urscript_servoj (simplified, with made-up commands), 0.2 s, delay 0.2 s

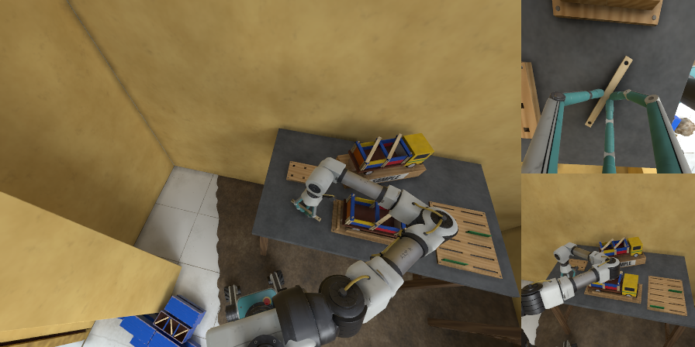R joints 69 76 -73 117 -99 85 94, 406 -321 817, 0 0 -100, -59 81 0, 8, tips 0 -16 199, 5 6 197, -5 6 197. Torso joints 302. Base. Camera 105 -27 1810, 48 -12 -87, -26 -97 0
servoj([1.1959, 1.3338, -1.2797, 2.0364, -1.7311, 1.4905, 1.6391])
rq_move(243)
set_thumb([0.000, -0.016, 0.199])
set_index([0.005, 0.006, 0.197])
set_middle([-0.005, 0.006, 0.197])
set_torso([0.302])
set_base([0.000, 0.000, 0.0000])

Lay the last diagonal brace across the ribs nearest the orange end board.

servoj([1.2916, 1.4040, -1.1809, 2.0755, -1.6064, 1.6220, 1.4017])
rq_move(255)
set_thumb([0.000, -0.004, 0.195])
set_index([-0.001, -0.001, 0.194])
set_middle([0.001, -0.001, 0.194])
set_base([0.000, 0.000, -0.0001])
